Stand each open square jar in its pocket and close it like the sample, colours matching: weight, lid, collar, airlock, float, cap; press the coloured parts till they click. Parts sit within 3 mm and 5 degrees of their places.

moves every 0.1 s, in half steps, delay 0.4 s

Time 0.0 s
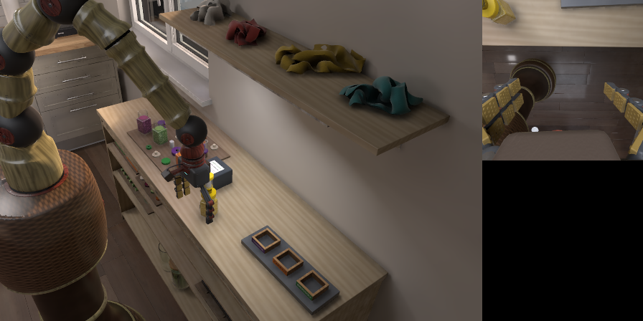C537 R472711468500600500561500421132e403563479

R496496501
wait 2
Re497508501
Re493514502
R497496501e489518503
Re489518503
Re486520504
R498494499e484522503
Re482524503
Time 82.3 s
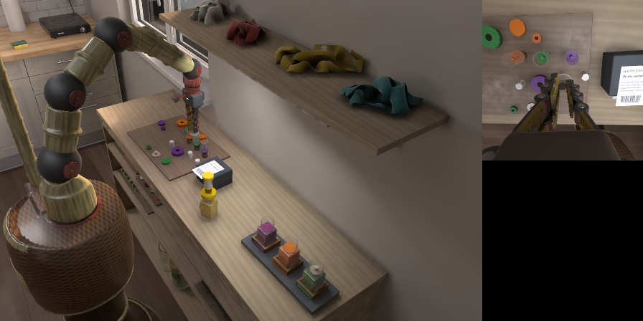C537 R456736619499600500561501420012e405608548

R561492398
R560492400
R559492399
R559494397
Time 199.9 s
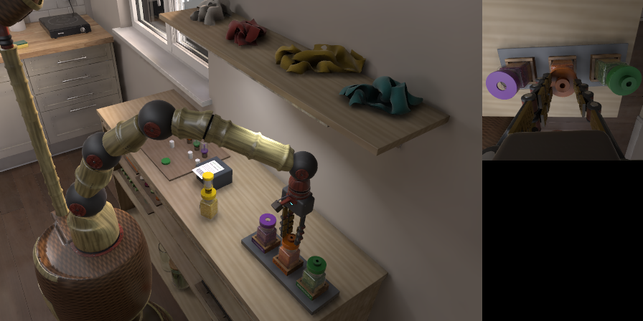C537 R547737468500600500561500421039e446642484

R442494586500494500500
R435498596500492500500
R431500599500492500500
R431502601502490501500
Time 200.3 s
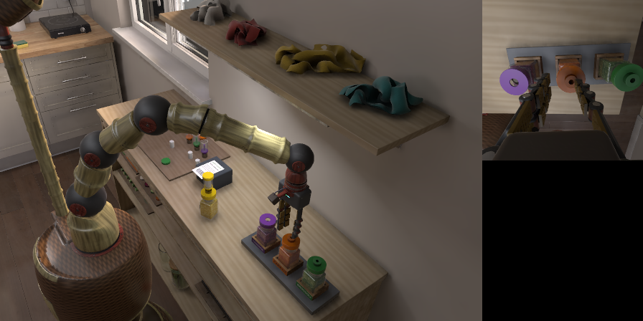C537 R544734473500600500561500421042e442639486

R431502600502490501500
R431502600502490501500
R431504601502488501500
R433504602502488501500
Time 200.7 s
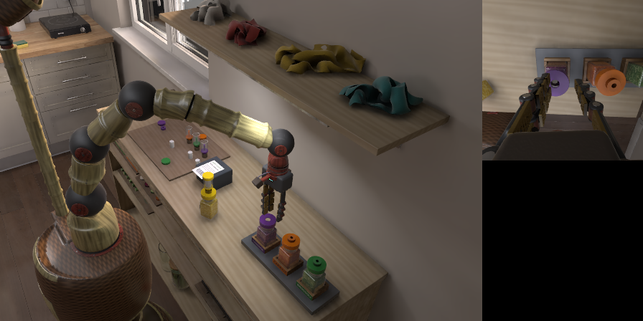C537 R532734491500600499565499424043e431632494

R433502602501488503500
R431502600501488503500
R431502600502486501500
R431504600502486501500
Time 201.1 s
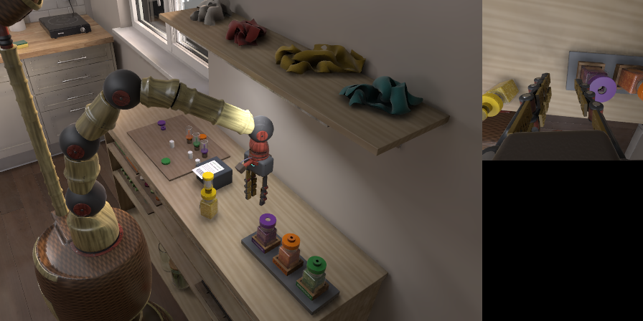C537 R519735512501600500571499429043e420628500

R433502602502486501500
R433504602502486501500
R433504602502484501500
R433504600501484503500
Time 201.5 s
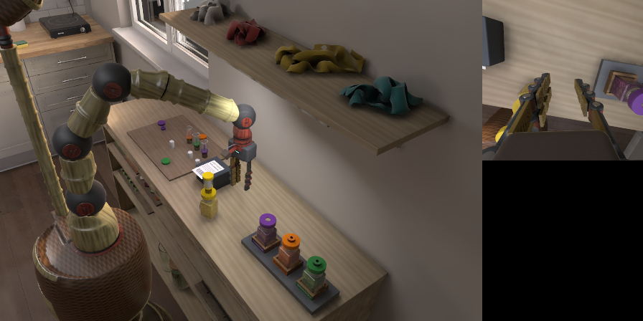C537 R505736532500600499577499436043e412625505

R433502600501484503500
R433504600502486501500
R433504600502486501500
R434502598504484501500
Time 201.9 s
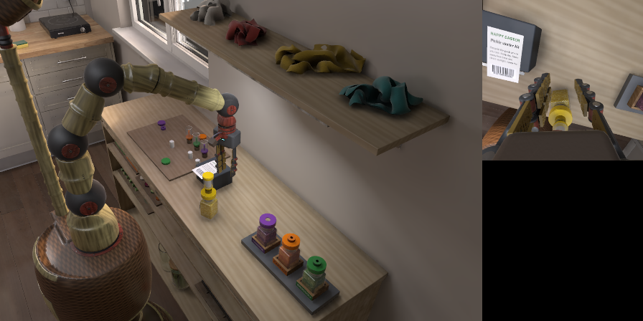C537 R492738553501600499583499444043e406624509

R434502598503484503500
R434502598501484503500
R435504601502484501500
R435504601502486501500
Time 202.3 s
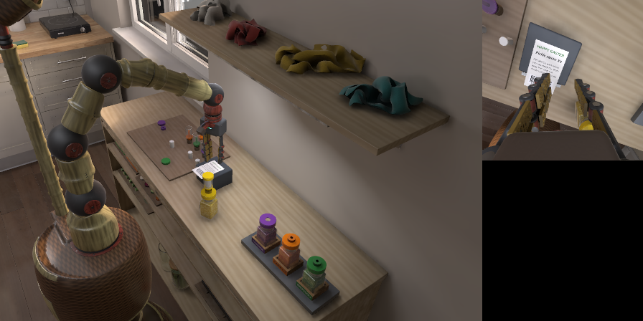C537 R478739574501600499588499453043e403625515

R434504598502486501500
R436504599502486501500
R436506599504486501500
R435508601503486503500
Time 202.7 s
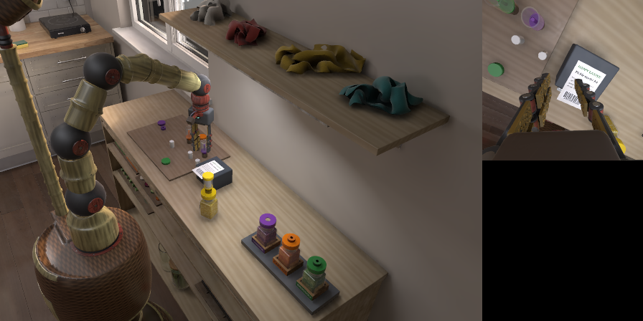C537 R465740594501600499593499463043e402626523

R436508599501486503500
R436512599502486501500
R436514599502488501500
R434518598502488501500
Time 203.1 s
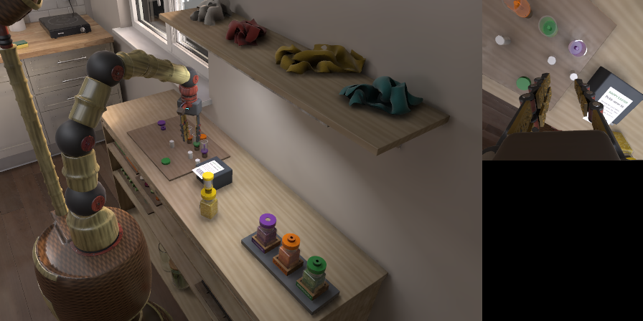C537 R451742614501600499596499472043e401629533

R436520597502488501500
R436524597504488501500
R437528595504490501500
R440532592502490501500
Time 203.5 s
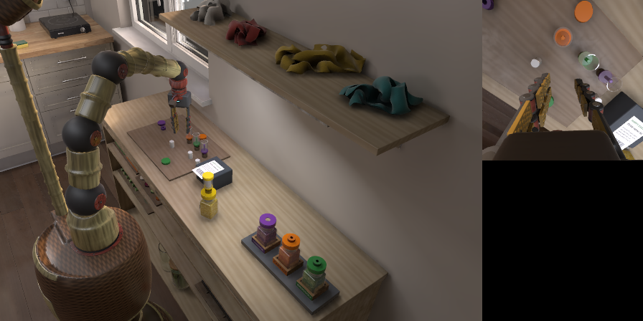C537 R438745635501600499598499481043e399634546

R444532587502492501500
R449530578502494501500
R457528566504496501500
R465524556504496501500
